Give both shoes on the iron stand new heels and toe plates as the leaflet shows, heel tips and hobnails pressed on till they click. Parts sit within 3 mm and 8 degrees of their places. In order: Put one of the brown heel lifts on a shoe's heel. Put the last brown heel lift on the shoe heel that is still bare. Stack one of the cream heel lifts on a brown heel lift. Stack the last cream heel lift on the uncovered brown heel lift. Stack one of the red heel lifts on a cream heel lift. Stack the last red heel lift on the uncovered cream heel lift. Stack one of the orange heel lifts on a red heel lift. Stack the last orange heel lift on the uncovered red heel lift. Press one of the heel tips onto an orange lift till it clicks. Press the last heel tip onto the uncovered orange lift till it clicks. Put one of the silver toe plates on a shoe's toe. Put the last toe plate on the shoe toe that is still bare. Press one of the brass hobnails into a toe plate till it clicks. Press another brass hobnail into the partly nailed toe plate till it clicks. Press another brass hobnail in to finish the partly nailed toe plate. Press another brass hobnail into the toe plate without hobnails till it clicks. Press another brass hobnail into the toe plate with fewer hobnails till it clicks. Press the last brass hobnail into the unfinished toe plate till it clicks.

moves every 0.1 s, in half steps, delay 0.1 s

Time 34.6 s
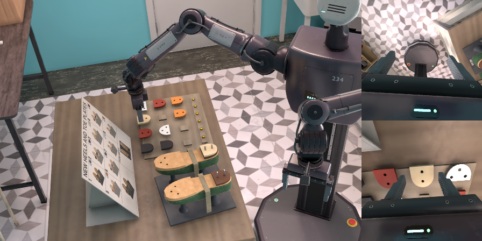C542 R432841643500600500485500599069e498728642 L572783479500600500410500543110e645703502

R502516502
R502522502
R502524500
R504520500
R504514500
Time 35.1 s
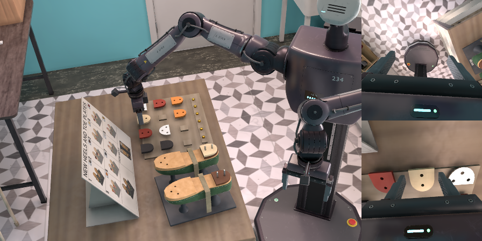C542 R432846643500600500485500599069e497732641 L572783479500600500410500543110e645703502

R504506500
hold
hold
R502498502500500502475
hold
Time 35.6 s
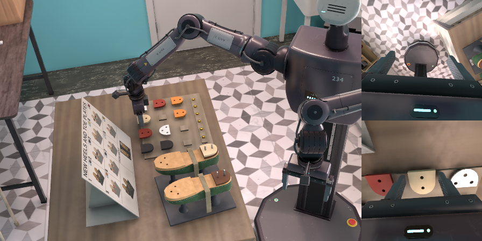C542 R432848643500600500485500599069e497733641 L572783479500600500410500543110e645703502

hold
hold
hold
hold
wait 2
R504484500
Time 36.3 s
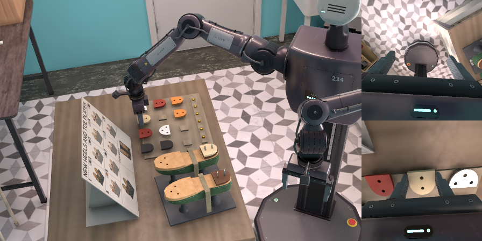C542 R432848643500600500485500599055e497733641 L572783479500600500410500543110e645703502

R506470498
R513452487500498500500
R526438474
R541434455500498498500
R554438440500498498500
